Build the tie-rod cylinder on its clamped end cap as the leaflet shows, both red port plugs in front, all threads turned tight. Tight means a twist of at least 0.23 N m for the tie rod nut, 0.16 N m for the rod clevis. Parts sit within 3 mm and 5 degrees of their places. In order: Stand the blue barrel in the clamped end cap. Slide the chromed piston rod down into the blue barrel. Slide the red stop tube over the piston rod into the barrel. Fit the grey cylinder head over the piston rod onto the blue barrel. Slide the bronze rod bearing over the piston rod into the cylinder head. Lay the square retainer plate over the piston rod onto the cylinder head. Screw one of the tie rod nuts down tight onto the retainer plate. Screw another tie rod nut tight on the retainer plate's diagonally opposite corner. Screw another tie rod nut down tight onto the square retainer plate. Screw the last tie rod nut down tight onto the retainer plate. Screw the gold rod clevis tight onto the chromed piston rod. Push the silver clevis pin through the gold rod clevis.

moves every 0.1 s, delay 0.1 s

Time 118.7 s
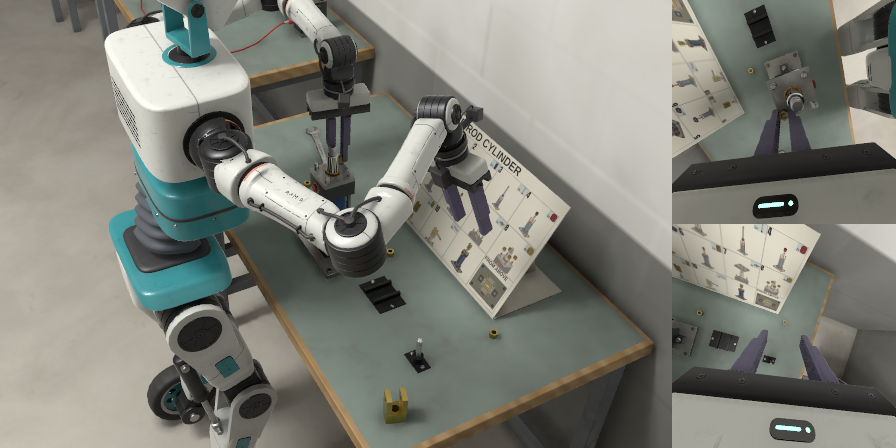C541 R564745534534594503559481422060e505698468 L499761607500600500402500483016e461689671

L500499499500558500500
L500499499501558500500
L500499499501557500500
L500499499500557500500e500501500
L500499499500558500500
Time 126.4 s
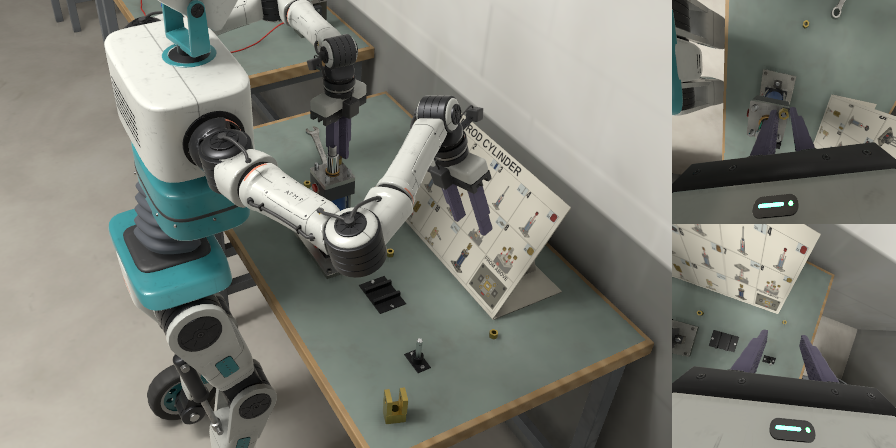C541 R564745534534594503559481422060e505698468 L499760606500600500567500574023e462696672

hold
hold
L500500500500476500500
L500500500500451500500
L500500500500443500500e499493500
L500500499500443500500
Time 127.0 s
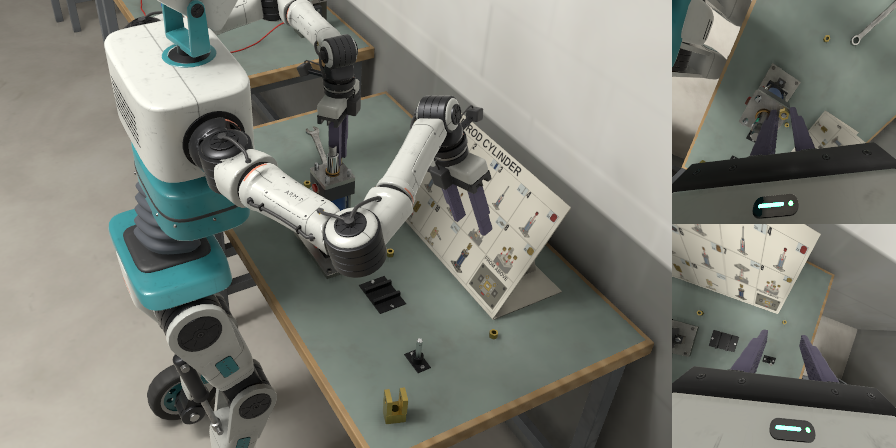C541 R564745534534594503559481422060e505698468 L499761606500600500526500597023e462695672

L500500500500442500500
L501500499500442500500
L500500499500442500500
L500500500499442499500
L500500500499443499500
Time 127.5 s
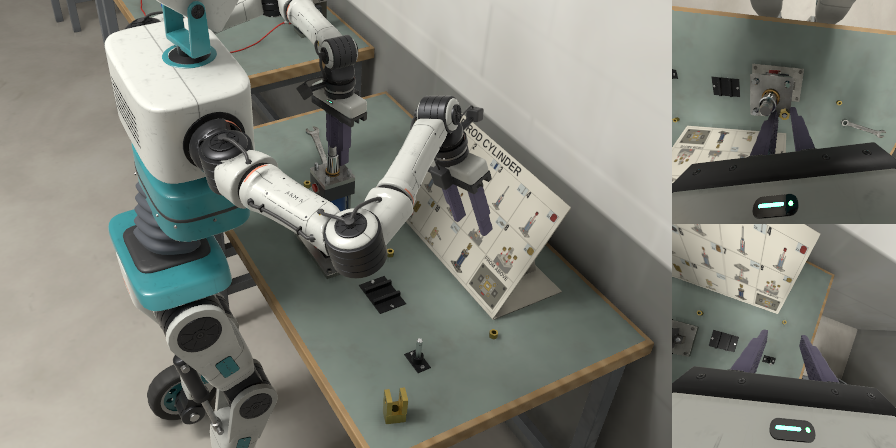C541 R564745534534594503559481422060e505699468 L499761606500600501426500568023e462692671

L500500500500443500500
L500500500500442500500e499491499
L500500500499442500500
L500500500499443500500
L500500501500443500500
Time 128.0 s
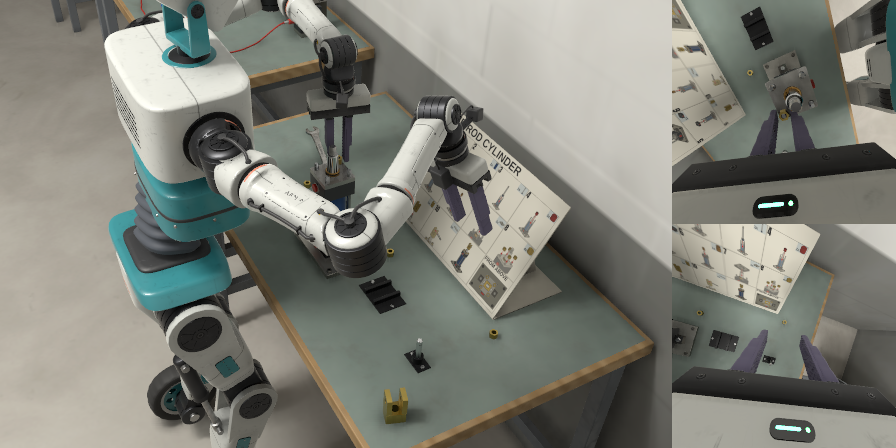C541 R564745534534594503559481422060e506699468 L499761606500600500406500466023e461689671

L500500500500442500500
L500500499500442499500
L501500499500442499500
L500500500499443500500e498490499
L500500500499443500500
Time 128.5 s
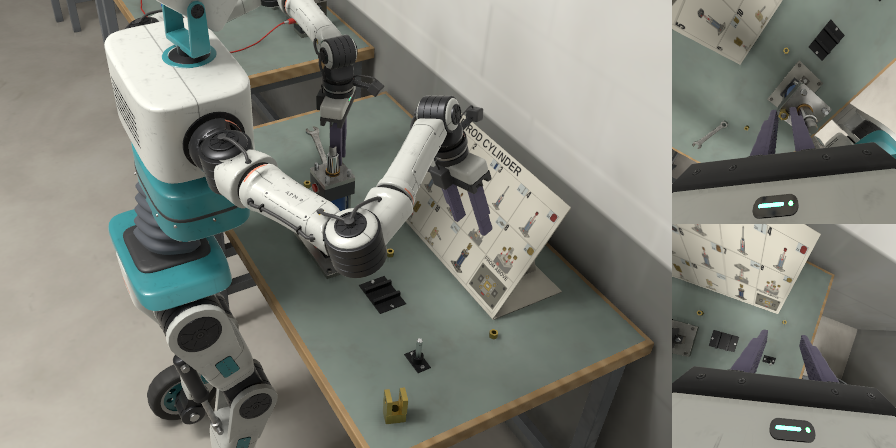C541 R564745534534594503559481422060e505699468 L499761606500600501487501401023e461685670

L501500500500442500500
L500500499500442500500
L500500500500443500500
L500500500500443500500
L500500500500446500477
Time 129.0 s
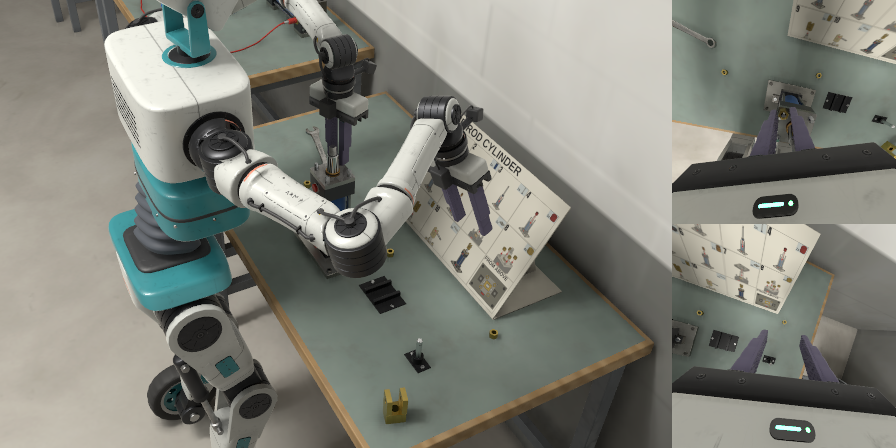C541 R564745534534594503559481422060e505698468 L499761606500600500582500442023e460680669

L500500500500466500500
hold
hold
L500500500500500500500
hold
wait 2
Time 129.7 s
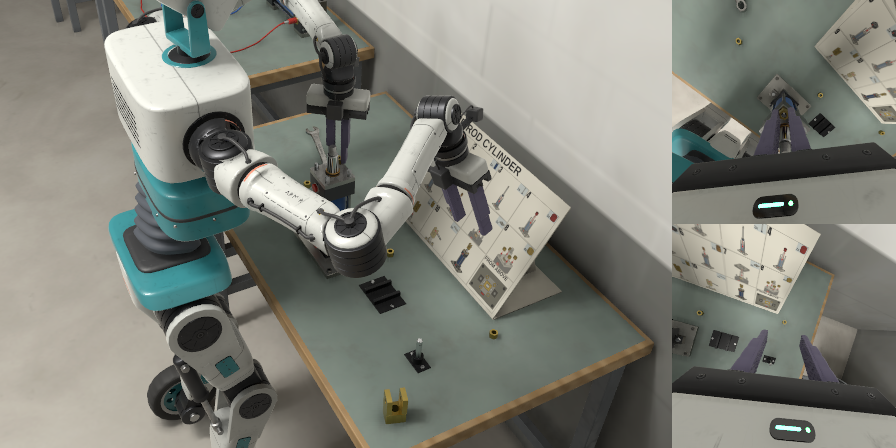C541 R564745534534594503559481422060e505698468 L499761606500600500598500480016e459678668

L500500500500524500500
L500500500500548500500
L500500500500557500500
L501500500500557500500
L501500500500557500500e501505501
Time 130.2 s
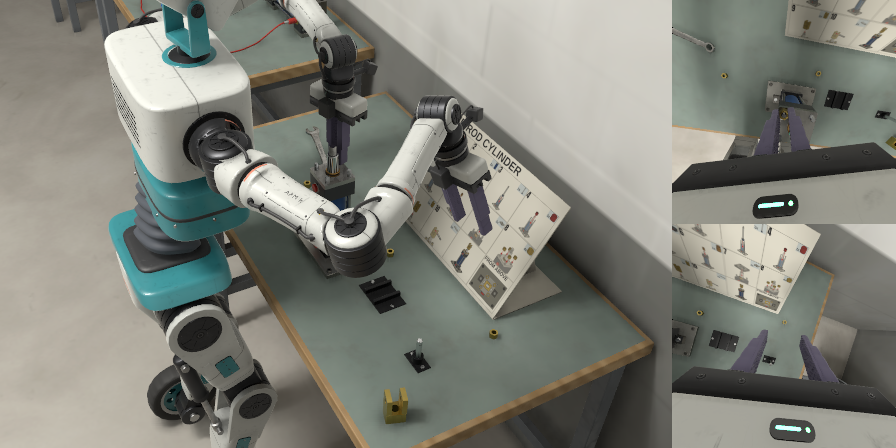C541 R564745534534594503559481422060e505698468 L499761606500600500563500422016e460681669

L501500500500557500500
L501500500500557500500
L501500500501557500500
L501499499501558500500
L501499499500558500500
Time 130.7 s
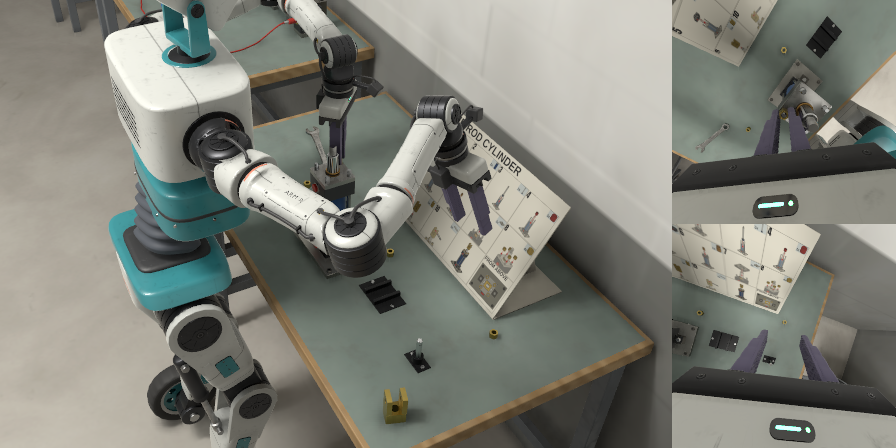C541 R564745534534594503559481422060e505698468 L499761607500600500461500408016e460685671

L501499499500557500500
L501499499500557500500
L501499499500557500500
L500499499500557500500
L500499499500557500500
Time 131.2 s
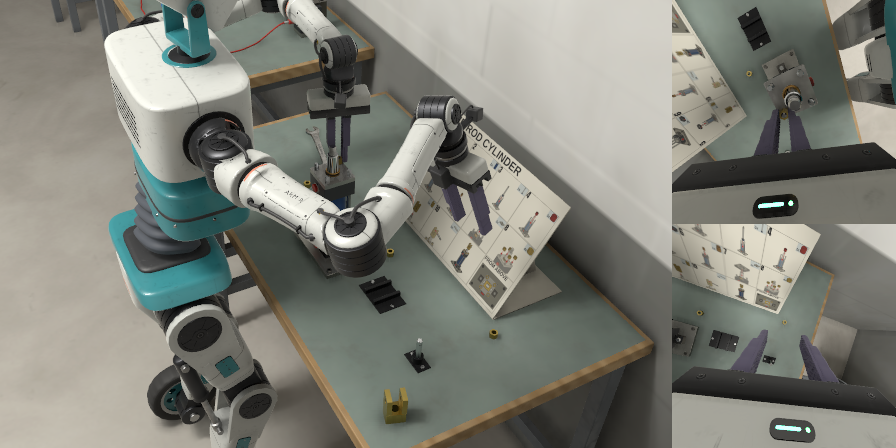C541 R564745534534594503559481422060e505698468 L499761607500600500400500491016e461690671

L500499499500558500500
L500499499500558500500e501502499
L500499499500557500500
L500499499500557500500
L500499499501556500500
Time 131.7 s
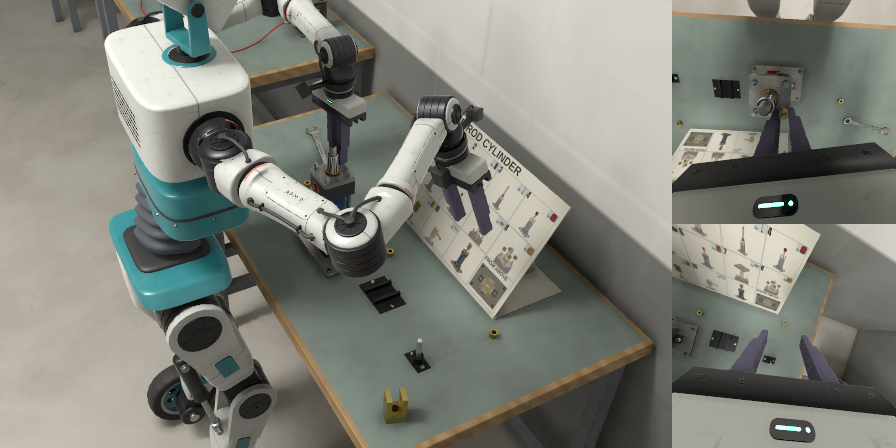C541 R564745534534594503559481422060e505698468 L499761607500600500446500584016e461692672

L500499499501549500500
L500499499500541500500
L500499499500538500500
L500499499501537500500
L500499500501537500500
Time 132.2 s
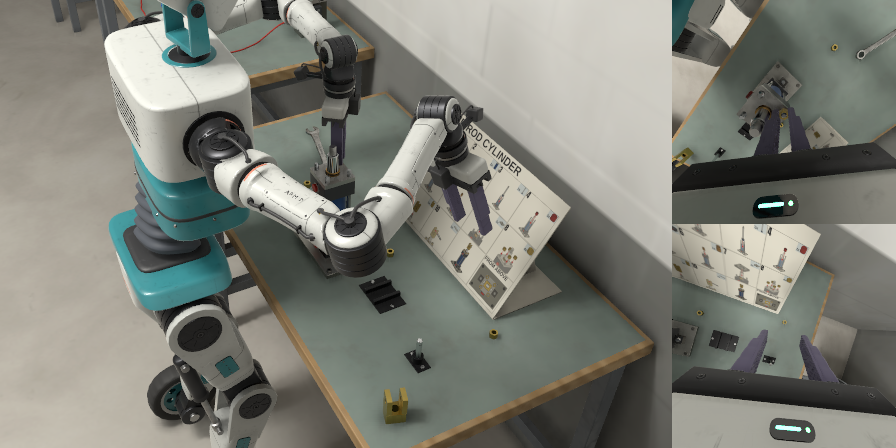C541 R564745534534594503559481422060e505698468 L499761606500600500526500596016e462695672

L500499500500535500500
L500499500500523500500
hold
hold
hold
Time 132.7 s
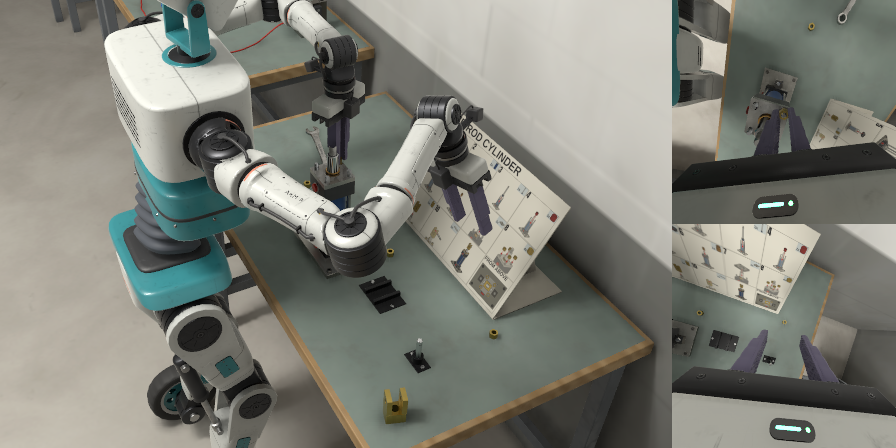C541 R564745534534594503559481422060e505698468 L499761606500600500561500579016e462696672

hold
hold
L500498500
hold
hold
L500498500500515500500
L500498500500526500500
L500498500500520500500
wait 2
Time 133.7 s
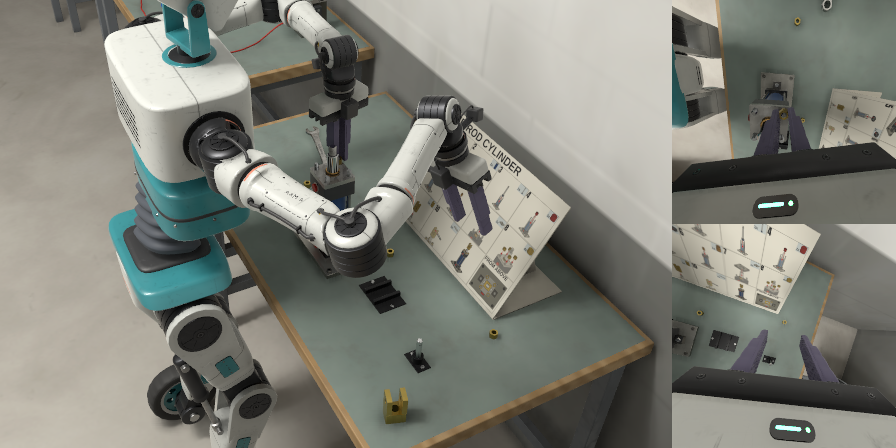C541 R564745534534594503559481422060e505698468 L499761606500600500577500564016e462696672

L500498500501503499510
L500498500501503499507
hold
L500498500500502500500
hold
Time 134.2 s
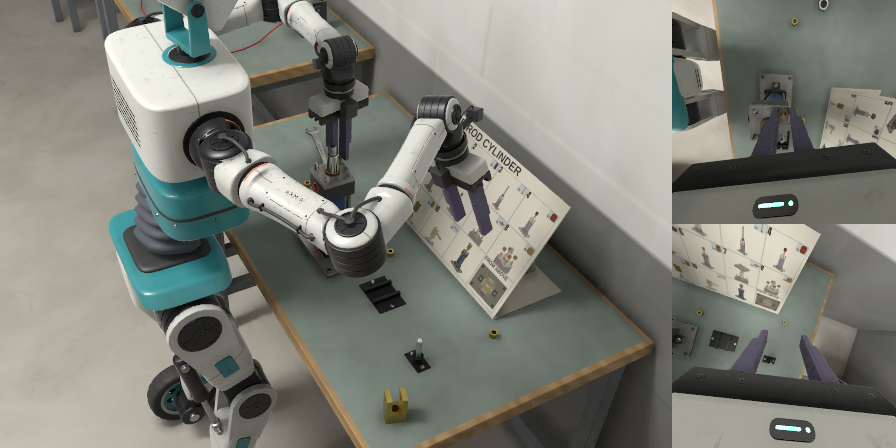C541 R564745534534594503559481422060e505698468 L499761607501600501578499563026e462696672

L499500499
hold
hold
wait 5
L500501501
hold
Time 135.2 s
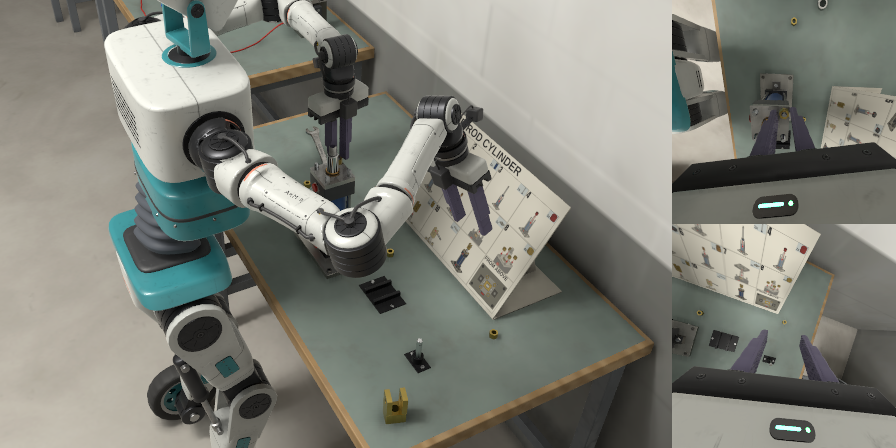C541 R564745534534594503559481422060e505698468 L499760606500600501579499562023e462696671

hold
hold
R503509499499498500484 L500490500
R507519498499496501500 L500479500
R512530497497493502500 L500470499
R514539496496489503500 L500467499
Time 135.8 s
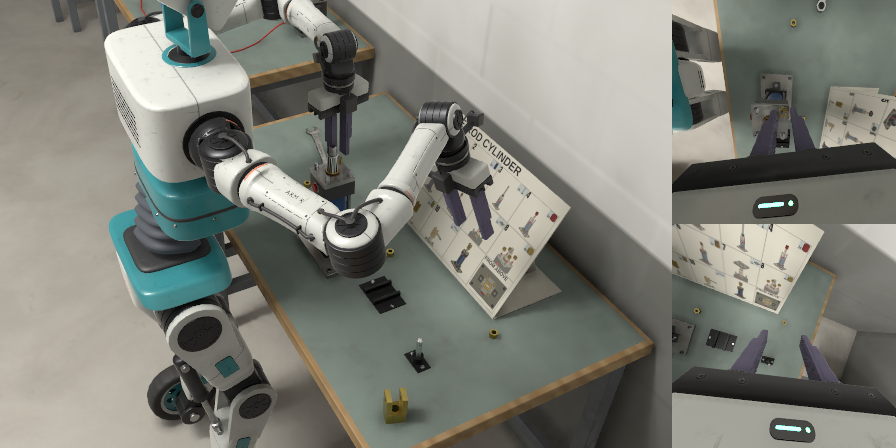C541 R565749533533594503562481424060e505699468 L499756607500600500579499562023e462694671

R516545496495484502500 L500469500
R517547495494481501500 L500475502500499500500
R517547495493480501500 L498482509500493499500e493487506
R517548496493479502500 L497487517500486498500
R516548497494479505500 L495492527500477496500
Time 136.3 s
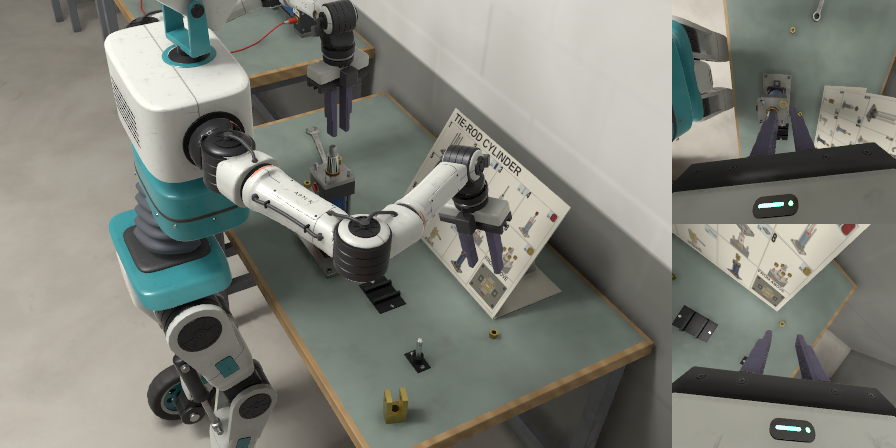C541 R574773531528596502582477447044e509704471 L499741608501600500576499565023e460686672

R514548496495479508500e516511521 L494495533499470493500
R512548496496480512500e520510528 L493498535498466492500
R510548497497482514500e521517535 L494499533497465491500
R508542498498486512500e517520534 L495500531495465491500
R504536498499490509500 L496500529494464491500
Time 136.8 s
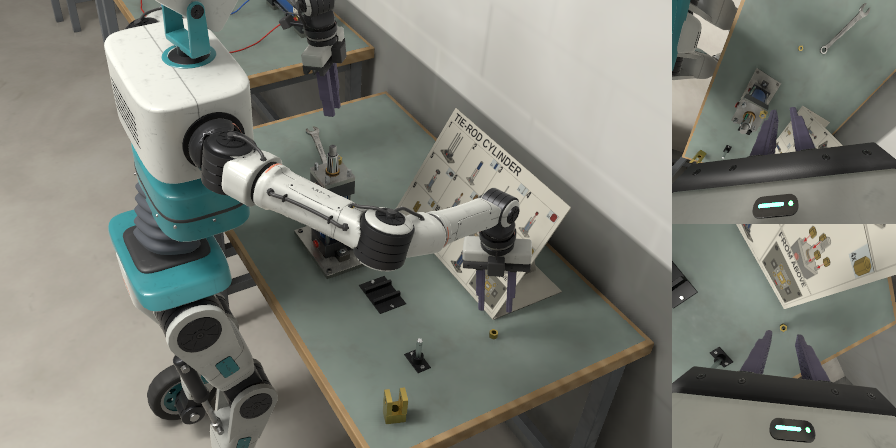C541 R582800529509600501598491484044e518711485 L495739625514599502529494595023e446684687

R502526499500495504500 L495501527494464492500
R501517500500498501500 L495501526493465493500
R501509499 L495501526492465493500
L495501526491464494500
L495501525491464495500
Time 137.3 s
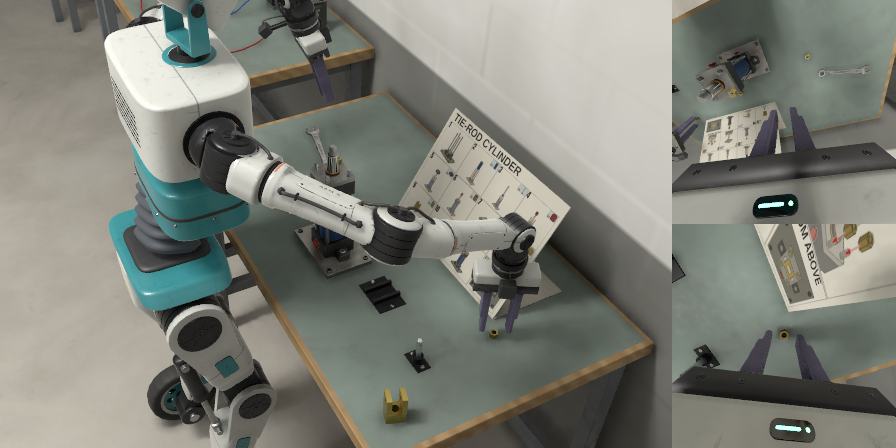C541 R583813528500600500600500494044e522718494 L493739640528596504463507593023e431686698

L495501524491465495500e477502510
L495501524491465496500e477500509
L495501525490465497500
L494502524490465497500
L494502524490465498500
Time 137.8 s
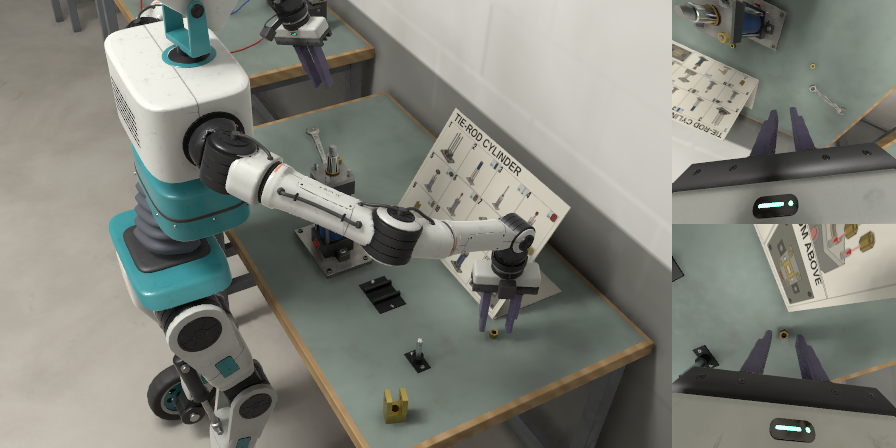C541 R583813528500600500600500494044e522718494 L490740653533594508415526547023e418688704

L493502524491464498500
L493502524491464498500
L493502525492465498500
L494502525492465498500
L494502525492464498500e486500503
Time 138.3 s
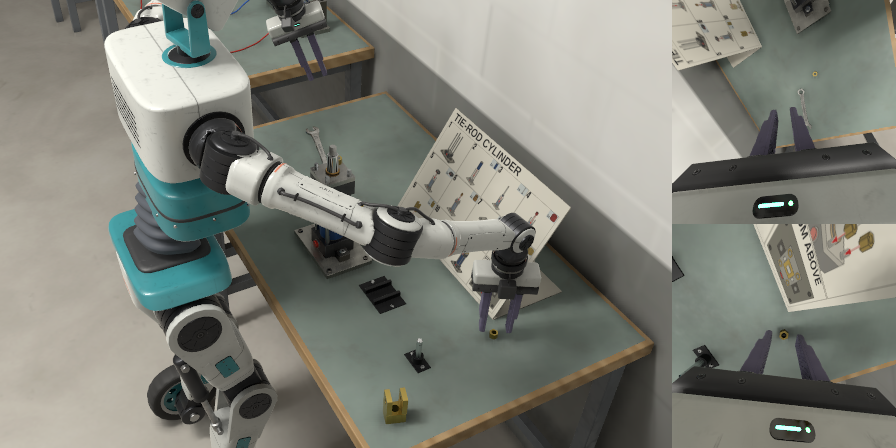C541 R583813528500600500600500494044e522718494 L486741667530594513408533479023e409690706

L493503526492464498500
L492502527493464497500
L492503528493464496500
L493503528494465495500
L493503530494465495500
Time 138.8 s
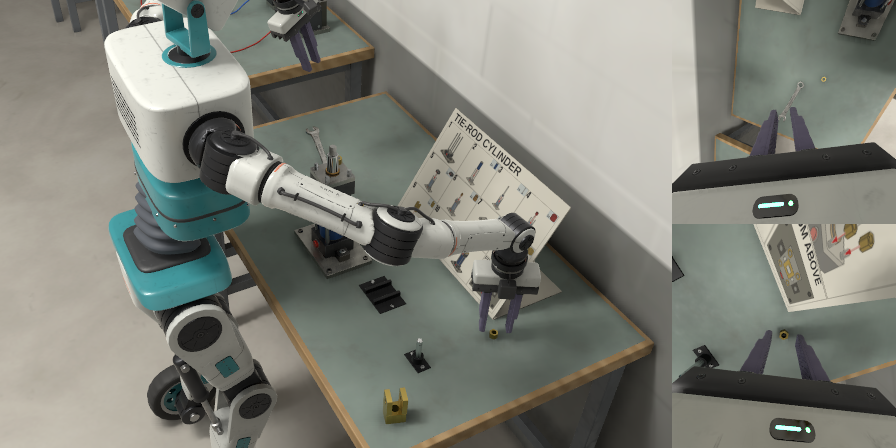C541 R583813528500600500600500494044e522718494 L482742681525595517445529421023e401692707

L492503532494465494500
L491503534494465493500
L491503535494468493500
L492503533495474493500
L494503526497481494500
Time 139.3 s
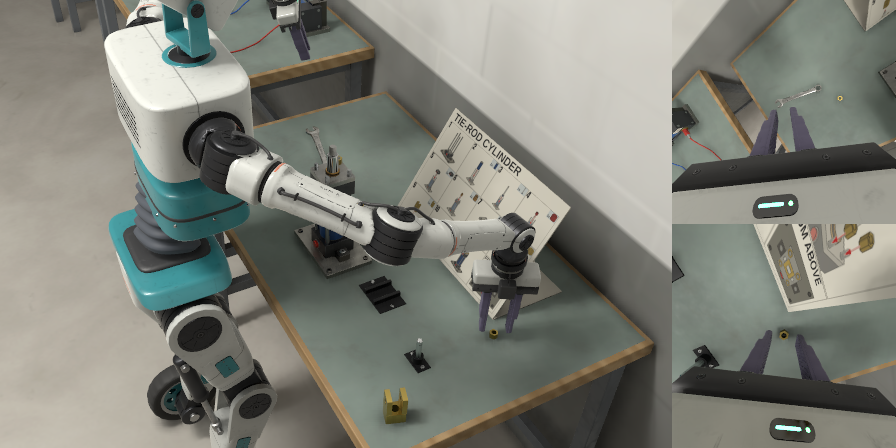C541 R583813528500600500600500494044e522718494 L477744699523595522508520402023e392696708

L496502517499488496500
L498501509
L500501503500499500500
hold
hold
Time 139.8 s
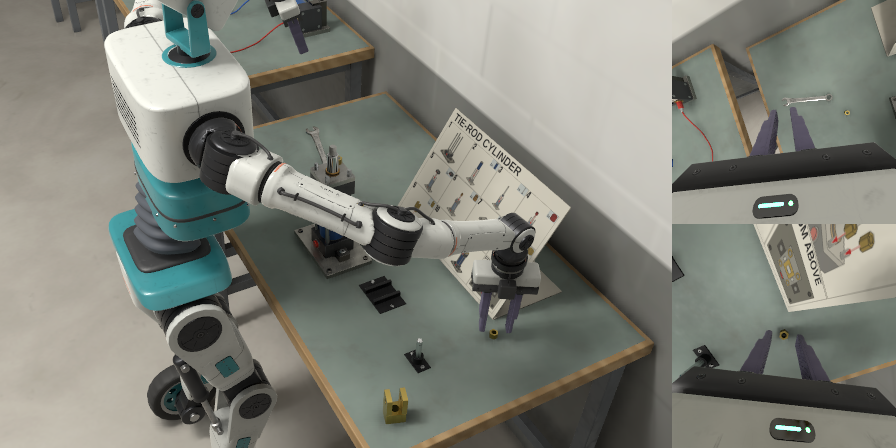C541 R583813528500600500600500494044e522718494 L475745707525594524529516406023e387697707

hold
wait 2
R500506501
R500512501
R500513500
R500509500
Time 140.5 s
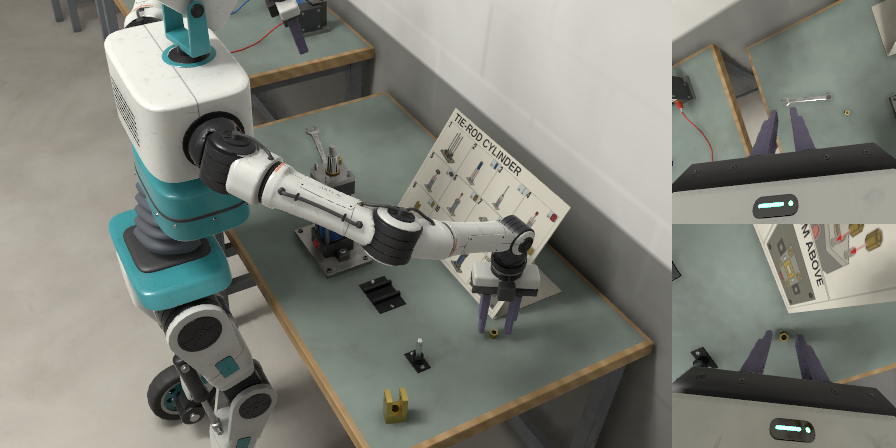C541 R583816528500600500600500494044e522719495 L475745707525594524529516406023e387697707

R500504500
hold
hold
R500500500500500500460
R500500500500500500460
R500500500500500500460
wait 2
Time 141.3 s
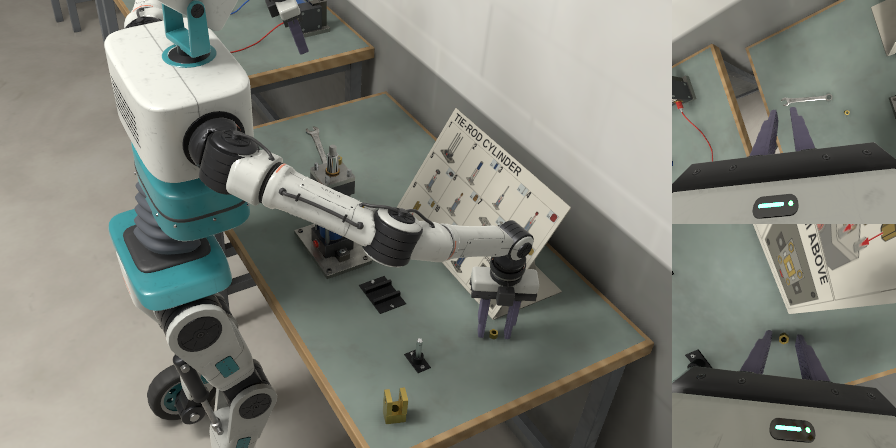C541 R583818528500600500600500494044e522721496 L475745707525594524529516406023e387697707

R500500500500500500472
hold
hold
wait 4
R500492500
R499484501500499500500
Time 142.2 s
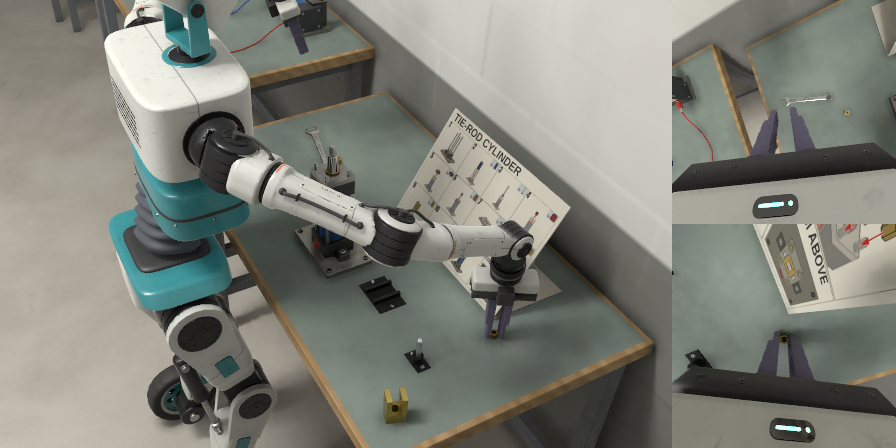C541 R583818528500600500600500494016e522721496 L475745707524594524529516406023e387697707

R494478504500495500500
R488476508500490500500
R479473514500483501500
R471470519500476501500
R466469523500470500500
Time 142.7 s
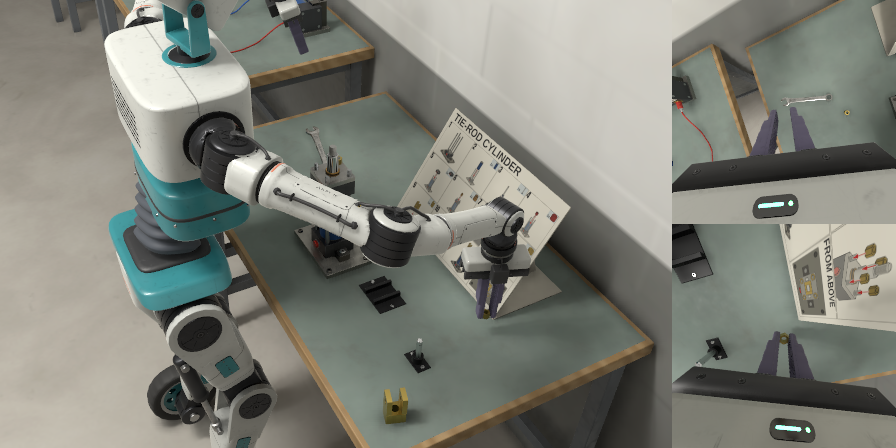C541 R576805533501600500599499514016e520714489 L475745707524594524529516406023e387697707

R465471524500466501500
R466473523500464501500
R468475521500463501500e499487496
R469476521500463501500e499489498 Le499496499
R469477520499463501500e501493501
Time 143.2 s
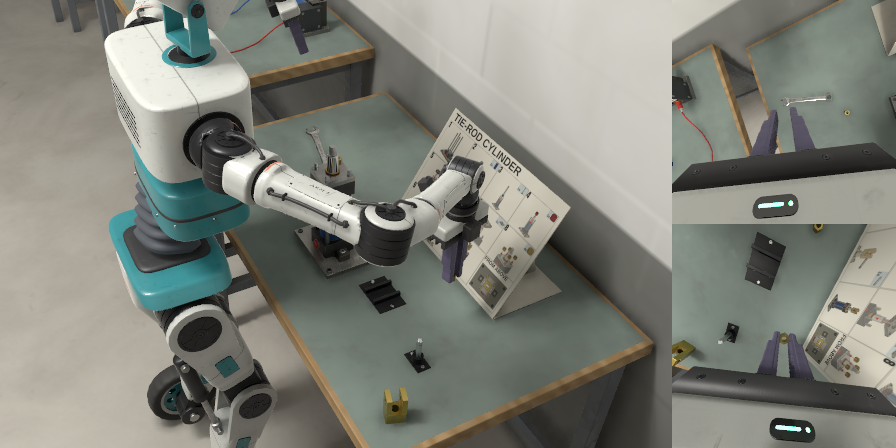C541 R558789545501600500570499572016e518708483 L475745707524594524529516406023e387697707

R470478520499463501500e502495503
R472479520500463501500e503493504
R473480519500463501500
R472481519500463501500
R471480519500463501500 L500499500
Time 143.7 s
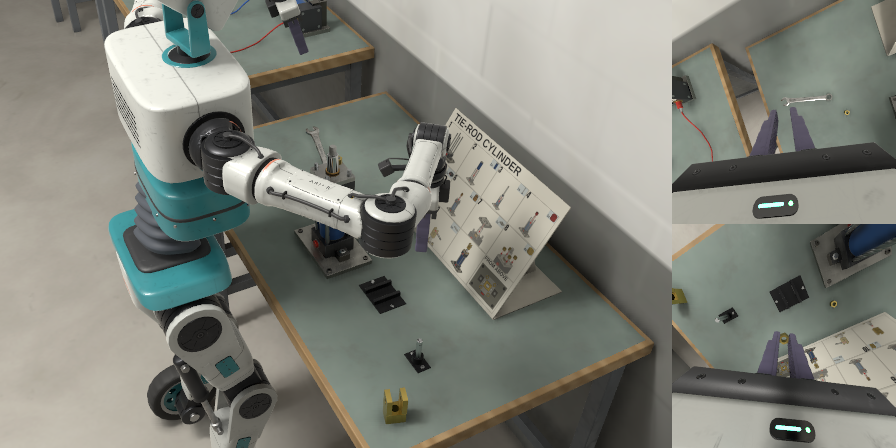C541 R542778556501600500506500600016e518704484 L475745707524594524529516406023e387696707

R472480519500464501500
R472480519500464501500
R471481520500463500500
R470480521500463500500e508488518
R469479521500464500500
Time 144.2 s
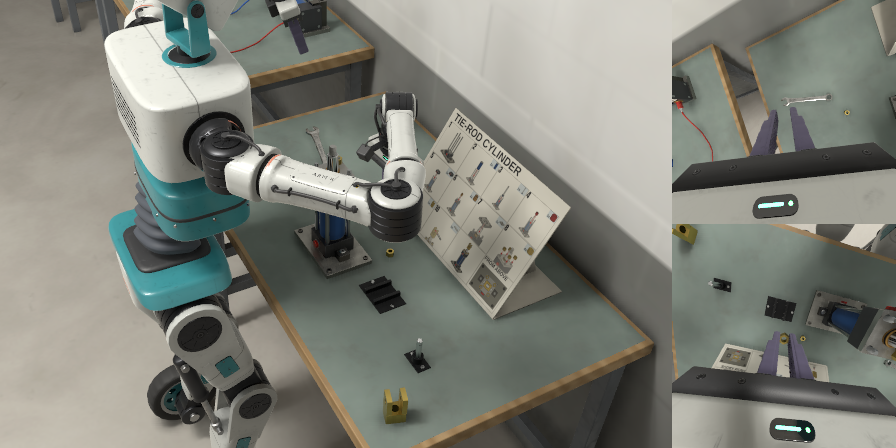C541 R526767566501600500440500580016e522701490 L475745707524594524529516406023e387696707

R467479522500464501500
R465479524500464501500
R463478525500465500500
R461479526500467500500
R463483524500472501500
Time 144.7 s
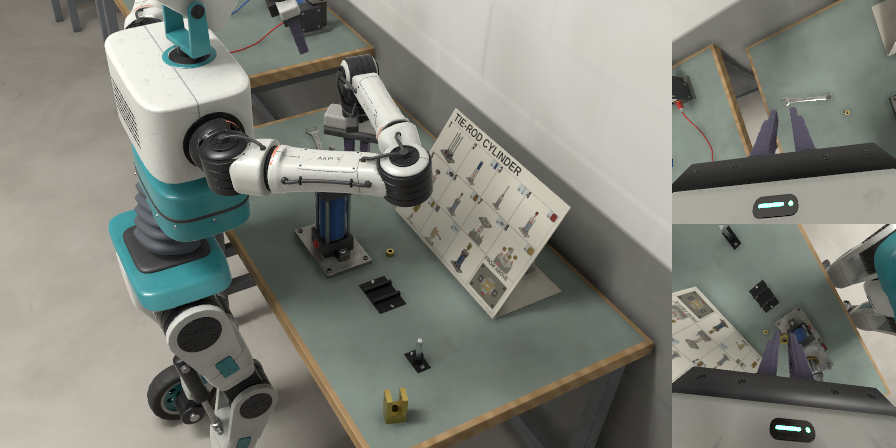C541 R507755579501600500403501524016e526694505 L475745707524594524529516406023e387696707

R469488521500479501500
R478496516500486500500e502493525
R485503511500492500500
R492508505500496501500
R497511501
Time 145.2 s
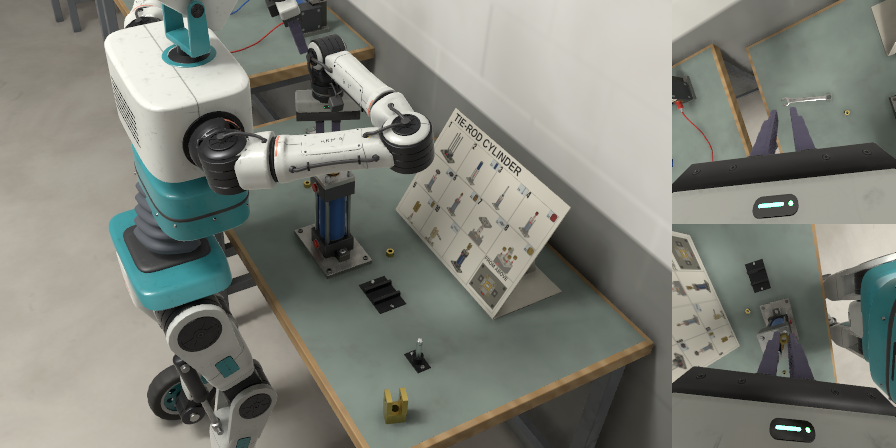C541 R493752588501600500400501493016e528690522 L475745707525594524529516406023e387696707

R500508500
hold
hold
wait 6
R500503500
R501505501
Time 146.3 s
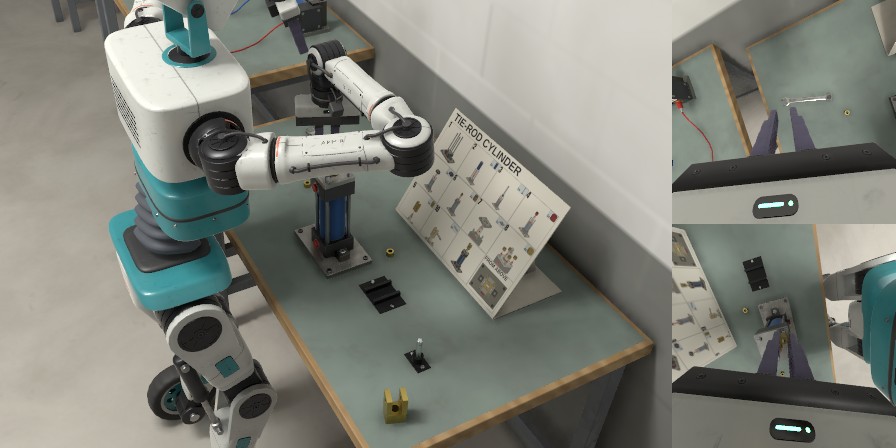C541 R493754588500600500400500493016e528692522 L475745707525594524529516406023e387696707

R501506500
R500507500
R500507500
R500506500
R500506500
